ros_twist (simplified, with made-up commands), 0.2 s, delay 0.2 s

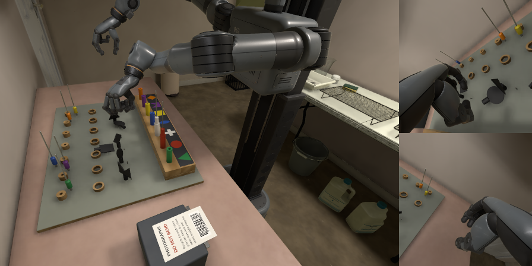R 559 -368 1026, 0 0 -100, 99 -11 0, 35, tips 17 21 124, 26 73 125, 6 72 125, -13 40 67. L 568 -53 902, -2 22 -97, -91 -41 -8, 12, tips 17 -27 107, 26 -66 109, 6 -43 75, -13 -40 66. Base. Camera 621 606 1315, -40 -69 -60, -90 43 10

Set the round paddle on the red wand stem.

right_twist: {linear: {x: 0.001, y: -0.002, z: -0.001}, angular: {x: 0.00, y: 0.00, z: 0.00}}
right_gripper: {position: 0.035}
right_thumb: {thumb_x: 0.000, thumb_y: 0.000, thumb_z: 0.000}
right_index: {index_x: 0.000, index_y: 0.000, index_z: 0.000}
right_middle: {middle_x: 0.000, middle_y: 0.000, middle_z: 0.000}
right_ring: {ring_x: 0.000, ring_y: 0.000, ring_z: 0.000}
left_twist: {linear: {x: 0.002, y: 0.000, z: -0.054}, angular: {x: 0.42, y: 0.17, z: 0.42}}
left_gripper: {position: 0.012}
left_thumb: {thumb_x: 0.000, thumb_y: 0.000, thumb_z: 0.000}
left_index: {index_x: 0.000, index_y: 0.000, index_z: 0.000}
left_middle: {middle_x: 0.000, middle_y: 0.000, middle_z: 0.000}
left_ring: {ring_x: 0.000, ring_y: 0.000, ring_z: 0.000}
cmd_vel: {linear: {x: 0.000, y: 0.000}, angular: {z: 0.00}}
